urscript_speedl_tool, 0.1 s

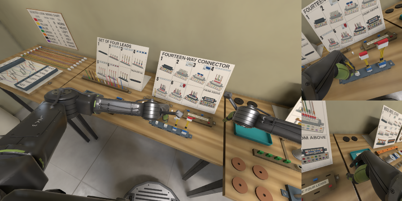R 406 544 345, -11 96 27, 92 0 39, 10, tips 15 29 125, 15 65 126, 6 43 74, -10 40 66, -21 39 60. L 83 555 347, 20 97 -9, -29 -3 -96, 0, tips 15 -41 124, 16 -53 126, 6 -45 65, -10 -42 58, -22 -41 53. Base. Head 6 49. Camera 1426, 0 75 66, 100 0 0

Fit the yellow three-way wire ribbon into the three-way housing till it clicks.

speedl(in_tool([0.000, 0.000, 0.000, 0.00, 0.00, 0.00]), a=5) # right
rq_move(228) # right
set_thumb([0.000, 0.000, 0.000]) # right
set_index([0.000, 0.000, 0.000]) # right
set_middle([0.000, 0.000, 0.000]) # right
set_ring([0.000, 0.000, 0.000]) # right
set_little([0.000, 0.000, 0.000]) # right
speedl(in_tool([-0.003, -0.001, 0.025, 0.00, 0.00, 0.00]), a=5) # left
rq_move(255) # left
set_thumb([0.000, 0.000, 0.000]) # left
set_index([0.000, 0.000, 0.000]) # left
set_middle([0.000, 0.000, 0.000]) # left
set_ring([0.000, -0.007, -0.014]) # left
set_little([0.000, 0.000, 0.000]) # left
set_base([0.000, 0.000, 0.00])
set_head([0.00, 0.00])
